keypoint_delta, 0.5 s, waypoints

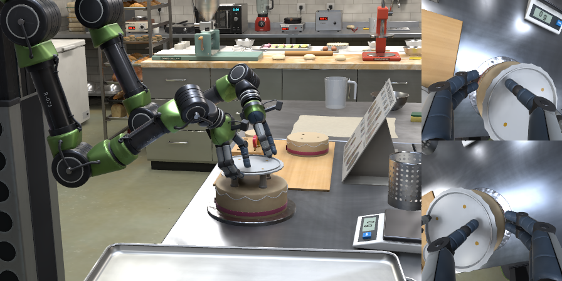R 69 508 1617, 41 91 1, -46 21 -86, 45, tips 0 -32 145, 12 31 146, -12 30 147. L 155 508 1771, 33 92 -23, -13 -20 -97, 45, tips 0 32 146, 12 -30 147, -12 -31 146. Base. Camera 656, -1 26 97, 100 2 0

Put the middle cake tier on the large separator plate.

R489464481492506479496498502t500506499i500495500m500495499 L512479529499497476503506531t500517500i500483500m500484500 B500500500
